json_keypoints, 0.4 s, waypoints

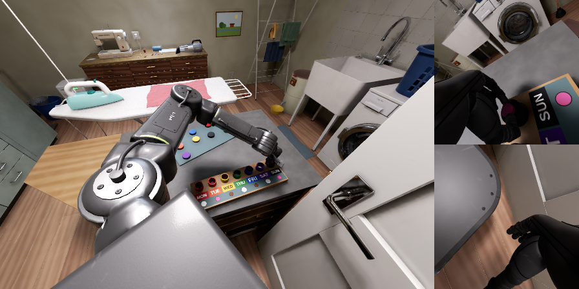R 41 -261 355, -49 -8 -87, 87 -2 -49, 81, tips 13 -10 103, 18 89 104, 3 90 105, -11 90 102, -24 88 86. L 550 188 829, 0 0 -100, -100 7 0, 8, tips 14 -24 91, 15 -52 92, 5 -37 56, -8 -34 50, -18 -34 46. Base. Head 48 47. Camera 105 60 1363, 46 51 -73, 74 -67 0
{"right": {"points": [99.7, -250.9, 459.2, -2.5, -259.8, 379.1, 85.4, -262.1, 330.3], "thumb": [12.5, -10.4, 103.3], "index": [17.7, 89.0, 104.3], "middle": [3.3, 89.7, 105.3], "ring": [-10.5, 89.9, 102.2], "little": [-23.7, 87.9, 85.7]}, "left": {"points": [550.4, 188.4, 948.9, 536.2, 189.3, 828.9, 564.4, 187.4, 828.9], "thumb": [14.5, -23.6, 91.2], "index": [15.1, -52.0, 92.4], "middle": [5.4, -37.1, 56.2], "ring": [-8.0, -33.7, 50.4], "little": [-17.7, -33.6, 45.6]}, "base": [0.0, 0.0, 0.000], "head": [0.840, 0.817]}

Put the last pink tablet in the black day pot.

{"right": {"points": [99.7, -250.8, 459.2, -2.5, -259.7, 379.1, 85.4, -262.0, 330.3], "thumb": [12.5, -10.3, 103.3], "index": [17.8, 89.0, 104.3], "ring": [-10.6, 89.9, 102.2]}, "left": {"points": [550.2, 188.6, 947.9, 532.4, 189.8, 827.9, 567.7, 187.4, 827.9], "thumb": [14.5, -18.2, 91.0], "index": [15.2, -57.5, 91.9], "middle": [5.4, -37.1, 56.1], "ring": [-8.3, -33.4, 50.7], "little": [-17.1, -33.0, 46.4]}, "base": [-0.4, 0.2, 0.000]}
